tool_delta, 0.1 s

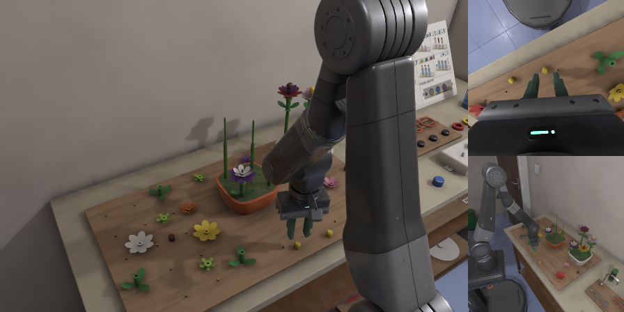R 153 720 648, 0 100 0, -98 0 -19, 28. Base. Camera 794, 0 60 80, 100 0 0

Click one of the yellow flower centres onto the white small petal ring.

R500499512500500500500 B500500500
